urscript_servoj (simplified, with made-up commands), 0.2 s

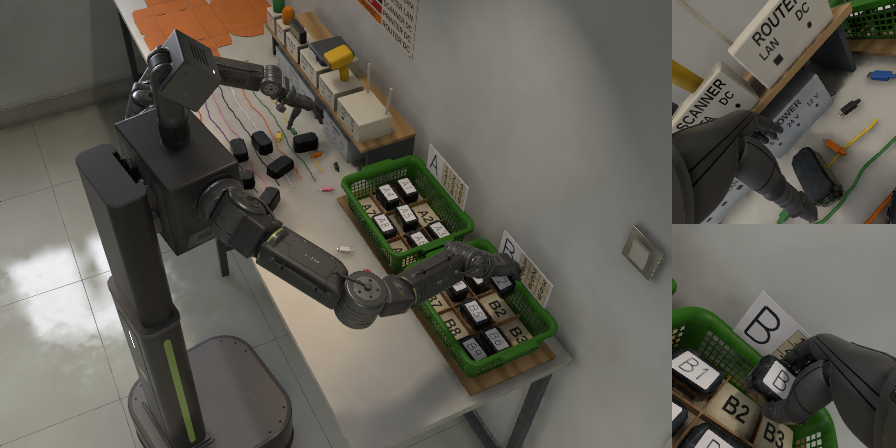R joints 51 67 -59 73 58 -33 25, 615 -503 952, 22 -3 -98, 96 -17 22, 43, tips 13 11 105, 17 67 105, 3 67 106, -10 67 102, -23 74 92. L joints 68 58 -88 84 69 -36 17, 594 309 900, 0 0 -100, -95 30 0, 81, tips 13 12 102, 18 -91 104, 4 -91 104, -11 -92 101, -23 -89 84. Torso joints 781. Base. Camera -399 -1187 2370, 41 55 -73, 81 -59 1
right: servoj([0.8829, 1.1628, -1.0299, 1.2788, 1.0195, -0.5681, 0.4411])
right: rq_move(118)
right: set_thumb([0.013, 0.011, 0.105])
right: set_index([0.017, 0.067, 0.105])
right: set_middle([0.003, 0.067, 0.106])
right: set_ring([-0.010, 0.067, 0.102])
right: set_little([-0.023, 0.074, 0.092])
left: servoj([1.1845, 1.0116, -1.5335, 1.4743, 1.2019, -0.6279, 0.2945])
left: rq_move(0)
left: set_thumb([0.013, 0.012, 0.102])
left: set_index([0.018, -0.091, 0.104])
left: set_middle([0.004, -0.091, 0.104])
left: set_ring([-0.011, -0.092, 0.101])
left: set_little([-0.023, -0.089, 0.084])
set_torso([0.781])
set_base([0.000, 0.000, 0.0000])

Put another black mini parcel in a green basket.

right: servoj([0.8675, 1.1165, -1.0415, 1.2030, 1.0525, -0.5218, 0.3803])
right: rq_move(164)
right: set_thumb([0.013, 0.029, 0.102])
right: set_index([0.017, 0.056, 0.104])
right: set_middle([0.004, 0.060, 0.104])
right: set_ring([-0.011, 0.064, 0.102])
left: servoj([1.1381, 0.9780, -1.5401, 1.4239, 1.1711, -0.5798, 0.3107])
left: set_thumb([0.013, 0.012, 0.103])
left: set_middle([0.004, -0.091, 0.105])
left: set_little([-0.024, -0.089, 0.084])
set_base([0.000, 0.000, 0.0005])
